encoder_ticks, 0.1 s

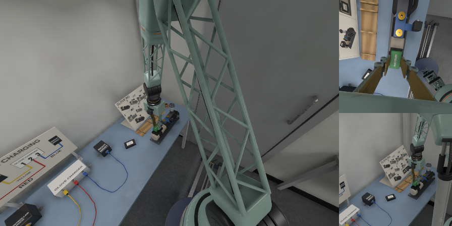R joints -13 38 123 -1 19 -120, 645 142 168, 1 0 -100, -72 -70 0, 39. Torso joints 223. Base. Head -14 44. Camera 59 189 857, 70 -18 -69, -25 -97 0
1899,2480,3450,2039,2259,677,39,223,0,0,2048,1884,2546

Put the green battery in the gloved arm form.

1900,2492,3447,2047,2255,663,30,223,0,0,2048,1884,2546
